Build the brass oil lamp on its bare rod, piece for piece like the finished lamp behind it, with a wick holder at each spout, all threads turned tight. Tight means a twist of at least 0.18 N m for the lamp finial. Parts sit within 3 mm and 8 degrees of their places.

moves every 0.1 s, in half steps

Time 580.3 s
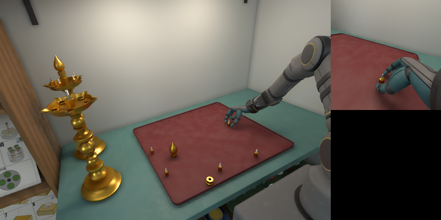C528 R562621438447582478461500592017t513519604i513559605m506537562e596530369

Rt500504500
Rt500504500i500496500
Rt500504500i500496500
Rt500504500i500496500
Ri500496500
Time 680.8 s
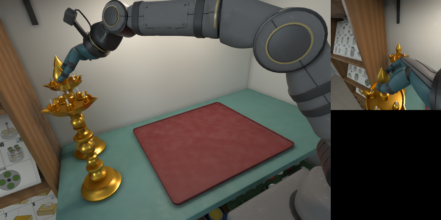C528 R426526363434565461449500586017t513519604i513559605m506538553e543511328

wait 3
R503496501
R502498499
R502500499
R502502499
R503504501
R503506501
R504508503
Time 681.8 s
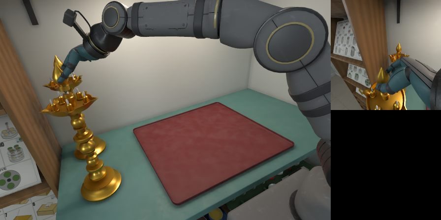C528 R426526363434564461449500586017t513519604i513559605m506538553e543511328

R504510503
R503498501
R501496502
hold
hold
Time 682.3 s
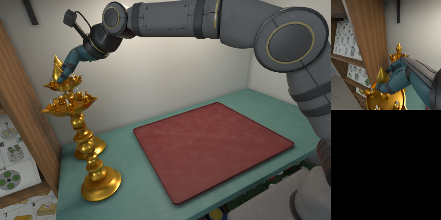C528 R426526363434564461449500586017t514519604i513559605m506538553e543511328

hold
R504498503
hold
R504496503
R504492503t500512497
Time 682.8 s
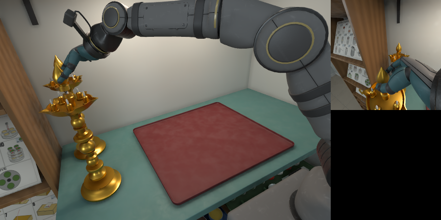C528 R426526363434565461449500586017t513519604i513559605m506538553e543511328

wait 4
R503496501
hold
hold
R503500501
R503502501
